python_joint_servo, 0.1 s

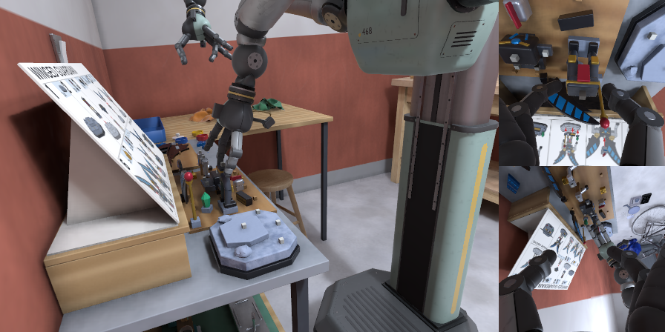R joints 140 72 -125 99 -72 41 -36, 520 -350 346, 17 56 -81, -95 31 1, 65, tips 0 -43 145, 23 101 131, 0 40 147, -23 101 131. L joints 104 6 -115 98 -65 -10 91, 555 -11 112, 34 1 -94, 1 100 1, 51, tips 0 35 145, 23 -102 129, 0 -33 146, -23 -102 129. Torso joints 747. Base. Camera 706 629 345, -29 -89 -34, -94 34 -8
right.servo_j([2.443, 1.255, -2.190, 1.725, -1.251, 0.723, -0.632])
right.gripper.move(0.065)
right.move_thumb(0.000, -0.043, 0.145)
right.move_index(0.023, 0.101, 0.131)
right.move_middle(0.000, 0.040, 0.147)
right.move_ring(-0.023, 0.101, 0.131)
left.servo_j([1.809, 0.102, -2.016, 1.714, -1.137, -0.179, 1.585])
left.gripper.move(0.051)
left.move_thumb(0.000, 0.035, 0.145)
left.move_index(0.023, -0.102, 0.129)
left.move_middle(0.000, -0.033, 0.146)
left.move_ring(-0.023, -0.102, 0.129)
torso.move(0.747)
base.move(0.000, 0.000, 0.000)

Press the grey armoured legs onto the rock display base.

right.servo_j([2.441, 1.255, -2.191, 1.725, -1.250, 0.722, -0.632])
right.move_thumb(0.000, -0.042, 0.145)
right.move_index(0.023, 0.103, 0.129)
right.move_middle(0.000, 0.040, 0.146)
right.move_ring(-0.023, 0.103, 0.129)
left.servo_j([1.815, 0.098, -2.031, 1.713, -1.121, -0.176, 1.587])
left.move_thumb(0.000, 0.036, 0.145)
left.move_index(0.023, -0.103, 0.129)
left.move_middle(0.000, -0.034, 0.147)
left.move_ring(-0.023, -0.103, 0.129)
